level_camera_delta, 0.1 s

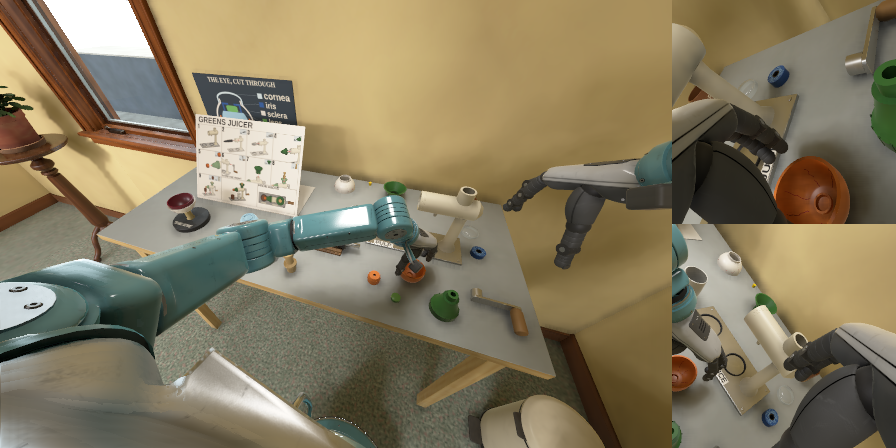R 309 249 243, 0 100 0, -3 0 100, 96, tips 15 -12 123, 21 106 124, 4 106 125. L 204 486 348, 0 100 0, -88 0 -48, 84, tips 15 3 124, 21 -96 125, 4 -97 125. Base. Camera 543, 0 70 72, 100 0 0

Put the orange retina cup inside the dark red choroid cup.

Rt500500500 L500513499500500500499t500500500i500499500m500499500
